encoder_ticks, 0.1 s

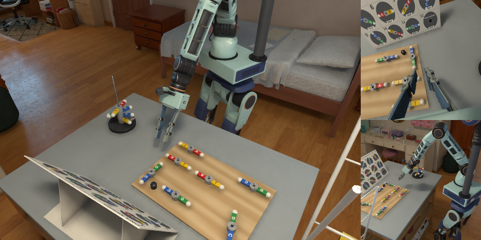R joints -45 36 -20 118 138 7 55, 547 258 957, 52 19 -83, 36 -93 1, 26. Torso joints 433. Base. Camera 892 942 1641, -42 -66 -63, -84 55 -2
1530,2462,1821,3388,3621,2133,2669,26,433,0,0,2048

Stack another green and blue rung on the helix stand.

1511,2520,1827,3322,3647,2111,2690,26,433,0,0,2048
